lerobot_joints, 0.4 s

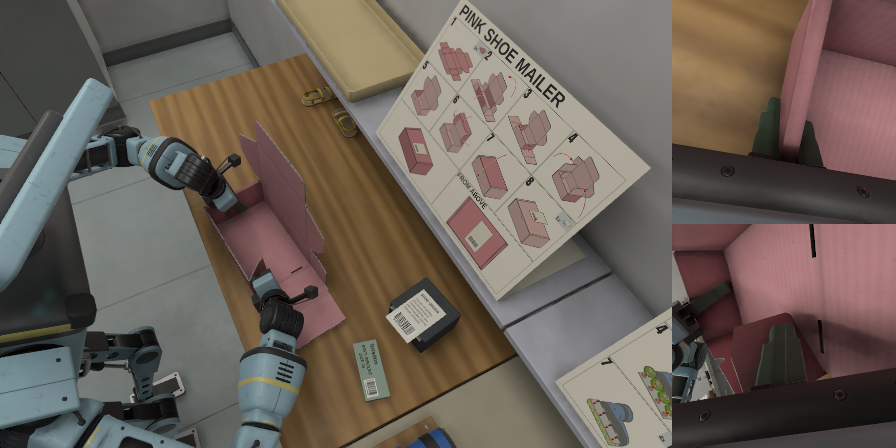R joints 87 45 -76 104 103 -40 33, 497 -48 857, 8 83 -55, 16 -56 -82, 0. L joints 76 37 -54 118 40 -102 66, 513 188 849, 40 5 -92, 12 -99 0, 9. Torso joints 392. Base. Camera 422 -605 1905, 24 50 -84, 90 -43 0
{"right_j1.pos": 87.1, "right_j2.pos": 44.6, "right_j3.pos": -75.9, "right_j4.pos": 104.3, "right_j5.pos": 103.2, "right_j6.pos": -39.6, "right_j7.pos": 32.7, "right_grip.pos": 0, "left_j1.pos": 75.7, "left_j2.pos": 37.2, "left_j3.pos": -54.4, "left_j4.pos": 118.3, "left_j5.pos": 40.1, "left_j6.pos": -101.6, "left_j7.pos": 66.1, "left_grip.pos": 8, "t1.pos": 392.0, "forward.pos": 0.0, "left.pos": 0.0, "turn_left.pos": 0.0}

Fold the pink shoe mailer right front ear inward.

{"right_j1.pos": 87.4, "right_j2.pos": 44.1, "right_j3.pos": -78.1, "right_j4.pos": 109.2, "right_j5.pos": 96.5, "right_j6.pos": -36.6, "right_j7.pos": 40.7, "right_grip.pos": 2, "left_j1.pos": 75.6, "left_j2.pos": 37.3, "left_j3.pos": -54.6, "left_j4.pos": 118.4, "left_j5.pos": 39.8, "left_j6.pos": -101.4, "left_j7.pos": 66.1, "left_grip.pos": 6, "t1.pos": 391.9, "forward.pos": -0.1, "left.pos": 0.0, "turn_left.pos": 0.0}
